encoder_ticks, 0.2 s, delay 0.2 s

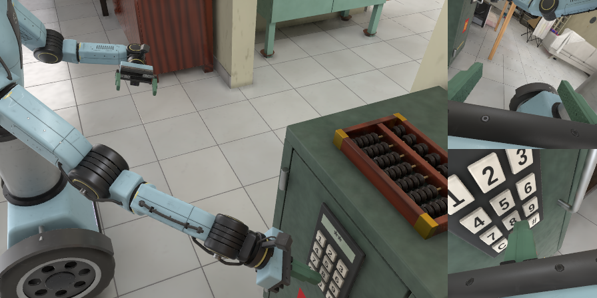R joints 38 25 46 45 19 -33 143, 560 -710 563, 75 -45 -50, -51 -86 0, 0. L joints 19 26 -25 73 118 -88 99, 382 116 566, -21 -97 -7, -94 18 29, 110. Torso joints 19. Camera 232 -1024 1283, 28 69 -66, 93 -38 0
2475,2336,2570,2559,2269,1674,3680,0,2261,2349,1765,2879,3387,1044,3173,110,19

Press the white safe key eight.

2516,2353,2558,2477,2268,1717,3664,0,2261,2348,1765,2878,3387,1044,3173,110,19
